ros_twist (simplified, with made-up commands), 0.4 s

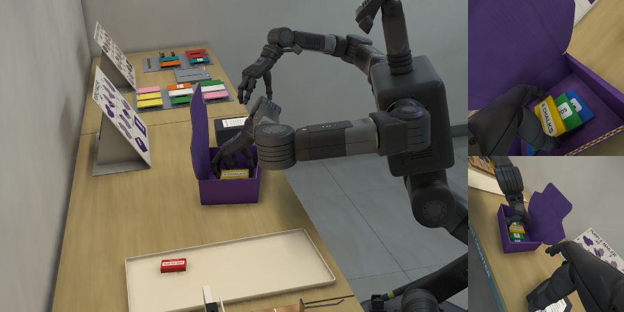R 482 -292 983, 12 13 -98, 66 73 18, 96, tips 15 -12 123, 23 104 125, 6 106 125, -10 40 66, -22 39 60. L 534 -22 840, 0 0 -100, -100 -5 0, 82, tips 14 1 124, 24 -96 125, 6 -96 125, -10 -43 56, -22 -42 51. Base. Camera 258 1755 1643, 14 -91 -38, -99 -12 -8

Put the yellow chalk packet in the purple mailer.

right_twist: {linear: {x: 0.000, y: 0.000, z: 0.000}, angular: {x: 0.00, y: 0.00, z: 0.00}}
right_gripper: {position: 0.096}
right_thumb: {thumb_x: 0.000, thumb_y: 0.000, thumb_z: 0.000}
right_index: {index_x: 0.000, index_y: 0.000, index_z: 0.000}
right_middle: {middle_x: 0.000, middle_y: 0.000, middle_z: 0.000}
right_ring: {ring_x: 0.000, ring_y: 0.000, ring_z: 0.000}
right_little: {little_x: 0.000, little_y: 0.000, little_z: 0.000}
left_twist: {linear: {x: 0.000, y: 0.000, z: 0.000}, angular: {x: 0.00, y: 0.00, z: 0.00}}
left_gripper: {position: 0.089}
left_thumb: {thumb_x: 0.000, thumb_y: 0.011, thumb_z: -0.001}
left_index: {index_x: 0.000, index_y: -0.012, index_z: 0.000}
left_middle: {middle_x: 0.000, middle_y: -0.012, middle_z: 0.000}
left_ring: {ring_x: 0.000, ring_y: 0.000, ring_z: 0.000}
left_little: {little_x: 0.000, little_y: 0.000, little_z: 0.000}
cmd_vel: {linear: {x: 0.000, y: 0.000}, angular: {z: 0.000}}
